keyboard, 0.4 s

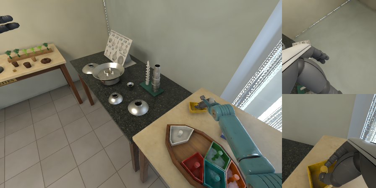R 343 560 495, -38 78 49, 79 0 62, 9, tips 15 29 124, 15 62 126, 6 44 74. L -327 80 314, 92 -17 36, 35 -9 -93, 96, tips 15 12 123, 21 -106 124, 4 -106 125. Base. Camera 609, 0 69 73, 100 0 0

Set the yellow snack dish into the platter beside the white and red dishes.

R> a1 f1 w1 x9 thumb 1 9 -3 index 2 -11 -3 middle 0 0 -3
